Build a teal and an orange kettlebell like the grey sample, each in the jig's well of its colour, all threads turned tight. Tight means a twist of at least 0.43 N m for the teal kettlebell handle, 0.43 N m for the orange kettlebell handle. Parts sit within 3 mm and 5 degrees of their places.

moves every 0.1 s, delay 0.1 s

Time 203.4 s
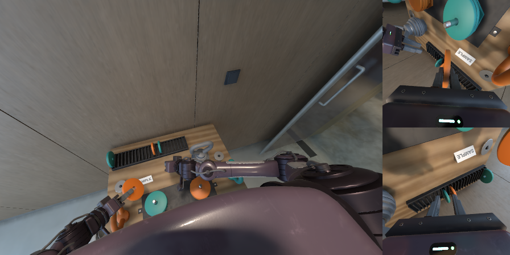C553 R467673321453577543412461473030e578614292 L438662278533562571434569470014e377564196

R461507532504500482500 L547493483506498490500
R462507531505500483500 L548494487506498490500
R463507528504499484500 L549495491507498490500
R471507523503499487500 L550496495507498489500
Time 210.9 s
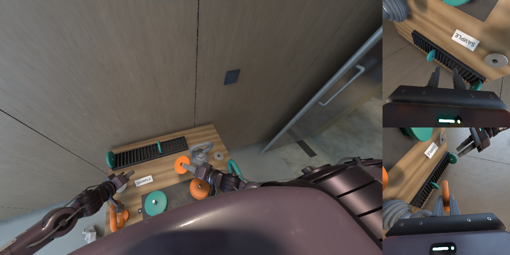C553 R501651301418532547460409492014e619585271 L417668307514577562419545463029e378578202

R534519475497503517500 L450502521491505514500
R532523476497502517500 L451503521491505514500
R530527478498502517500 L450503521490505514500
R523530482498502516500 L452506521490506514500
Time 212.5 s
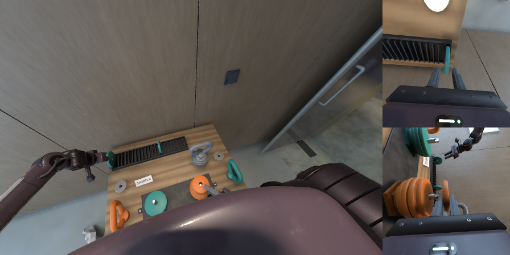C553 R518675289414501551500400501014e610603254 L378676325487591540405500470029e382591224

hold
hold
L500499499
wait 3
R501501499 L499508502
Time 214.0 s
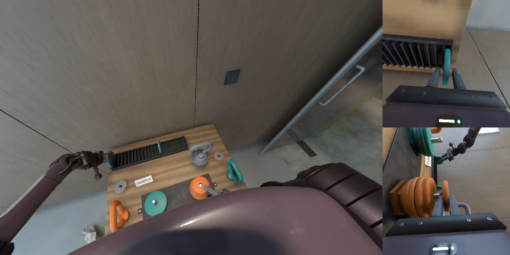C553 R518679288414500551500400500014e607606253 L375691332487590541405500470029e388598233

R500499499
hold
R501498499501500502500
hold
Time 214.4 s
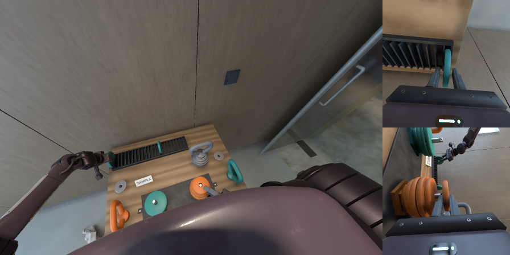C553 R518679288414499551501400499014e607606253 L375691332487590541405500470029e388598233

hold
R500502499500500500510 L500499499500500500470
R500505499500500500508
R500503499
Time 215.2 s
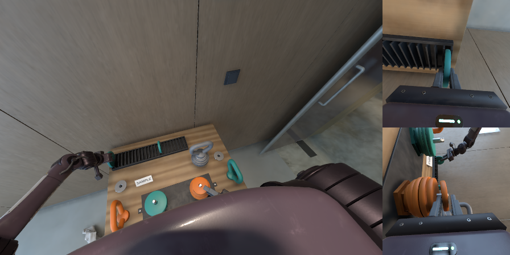C553 R518680288414500551500400500022e606607253 L375691332488591540404500470014e389598233

R522501487501500501508 L500472499
R531501481501500500500 L501459500502499499500
R530498481501500498500 L504456497503499497500
R524491487501499494500 L513458491506498493500
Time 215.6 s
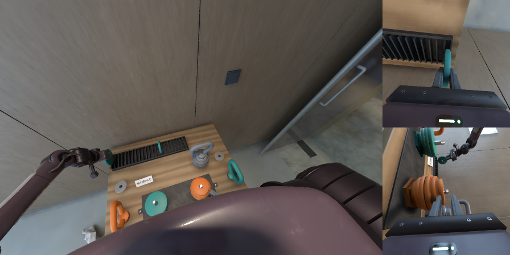C553 R528680282414501551499400499029e610604249 L376678331490591541405503470014e384593229

R515482494501498489500 L520461483508497488500
R502472502501497485500 L526468476509497485500
R490465509501496484500 L530475472509497485500
R480463515501496483500 L535481468509497485500
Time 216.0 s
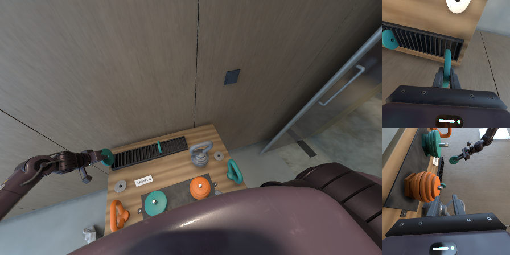C553 R528667284414521547475403497029e621587261 L388665319508585553410529467014e379585213

R474464518501496482500 L537482467510497485500
R469469520501496482500 L538483466509498484500
R465476522502496483500 L538482466509498484500
R462485524502496483500 L537483468509497485500
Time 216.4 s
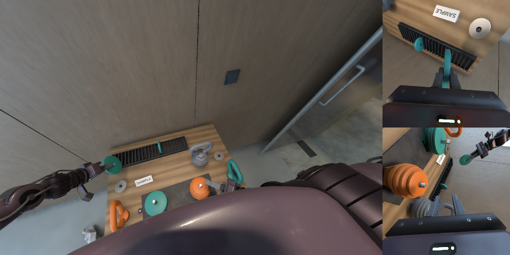C553 R516656293419540543452412493029e624574271 L402659307523575563420551468014e376567200

R460494526502496482500 L537485469509497485500
R459502527502497482500e484534509 L537485471509497484500
R459507528503497482500 L536486470509497484500
R460512528504497482500 L535489470509496485500
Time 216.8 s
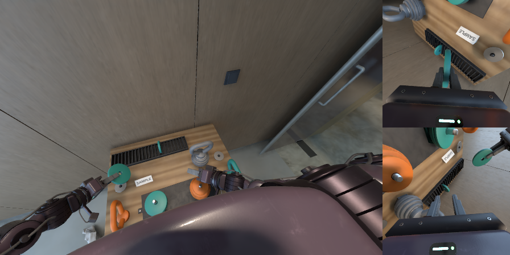C553 R497656305431559541431429487029e617588275 L418654293535559572436572472014e374553200

R461514528504498483500 L534493470509496485500
R461515529503498483500 L534497470510496484500
R461515530504497482500 L533502469510496484500
R462515531505497482500e442532523 L532508468509496485500
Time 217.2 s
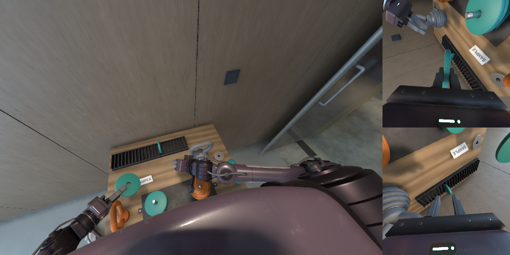C553 R476664320449575543414454479029e596608282 L435655278543538582459589480014e376561196

R464515531504498483500e439524522 L531513469509497485500
R465515532504498483500 L531519472509497484500e522549479
R466515532505498482500 L530523476509496484500e528552480
R468516532505497482500 L528526485509496485500e535554483
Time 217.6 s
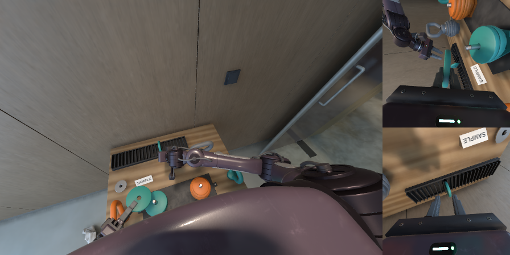C553 R462670333467582547406477474029e569616292 L446663268544519588480597489014e386581187

R471518531504497483500 L526527494509496485500
R480519526503498487500 L521522505508497487500
R488516519503499491500 L515516510505498491500
R496509509502500495500 L508507508503499495500
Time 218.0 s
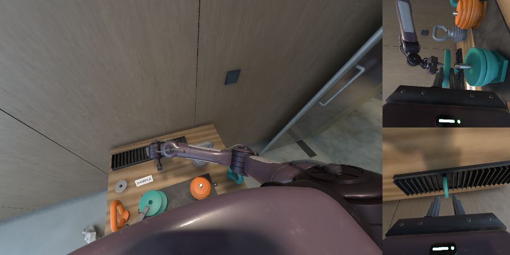C553 R452679346484585551405500470029e548614298 L455674269542501591499600499014e401600183

R500502502 L504501502
hold
hold
hold
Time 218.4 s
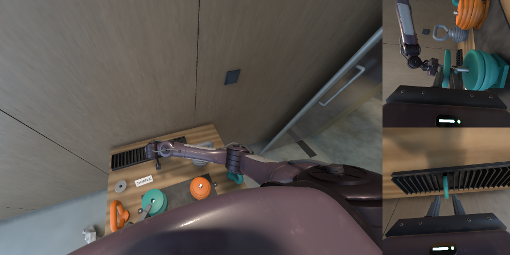C553 R452679346485585551404501470029e546613298 L455675269542501591500600499014e402602184

hold
hold
hold
R502499499
R502500499
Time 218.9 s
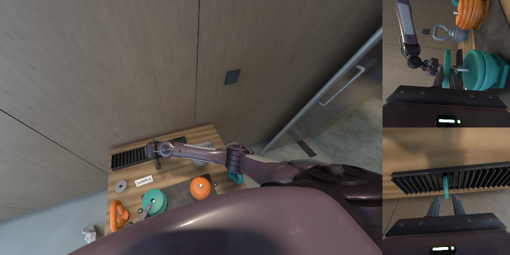C553 R452679346485585551404500471029e547613298 L455675269542501591500600499014e402602184

R502500500
hold
hold
hold
R500507504499499500500 L502500499502500500500
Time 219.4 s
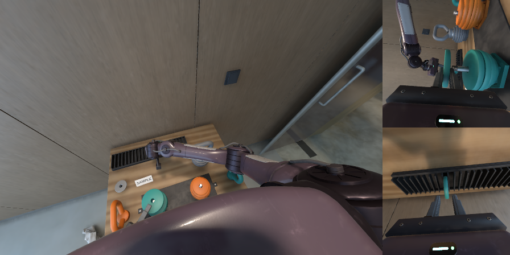C553 R452680346484585551405500470029e547614298 L455675269542501591500600499014e402602184

R498515510 L502502498
R497519512 L502502499
R497520512 L501501500502500500500
R498518510 L501501500
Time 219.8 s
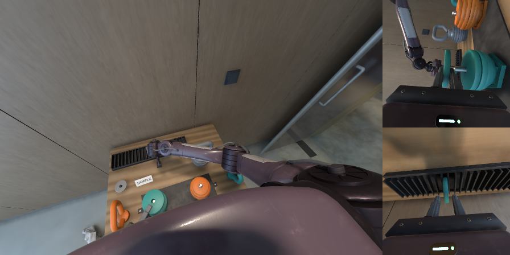C553 R450689352484585550405500470029e541612298 L455677269542500591499600500014e404603184

R499513508 L502502499
R499510506 L502502499
R500508505 L501502499502500499500
R500504502
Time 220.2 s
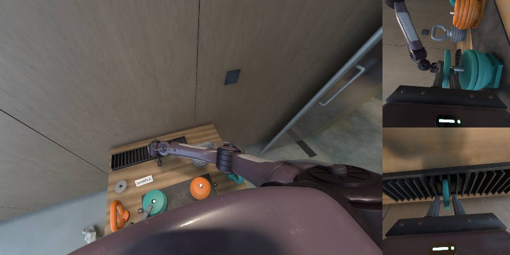C553 R449693355484585550405500470029e536611298 L455678269542500591500600501014e405605184

hold
hold
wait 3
L502498500
L503498500
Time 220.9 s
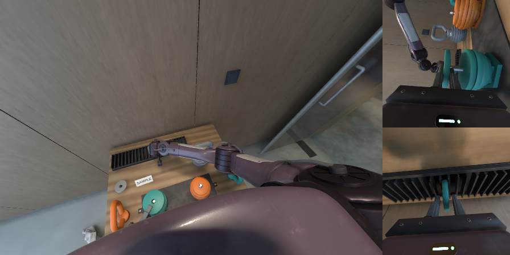C553 R449694355484585550405500470029e536611298 L455679269542499591500600501014e406605184

hold
hold
hold
R502499499500500501470 L501508500501500500510
L501516500501500500508
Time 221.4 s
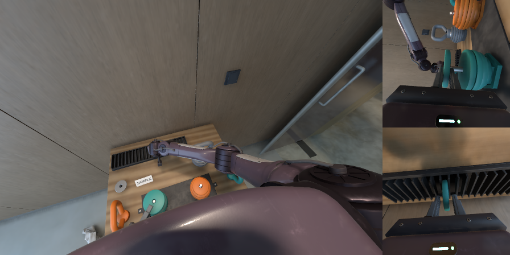C553 R449694355484585550405500470029e537611298 L456679269542499591500600501014e407606184

L502511499
hold
hold
R501497500 L501500497
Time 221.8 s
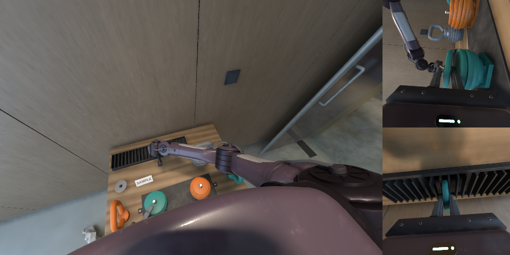C553 R449694355484585550405499470014e537612298 L455684269542500591499600500022e409608185

R501488500 L496499488
R501476500 L491499477
R501468499 L487500468501500500500
R501465496501500501500e509497506 L488500469500500501540
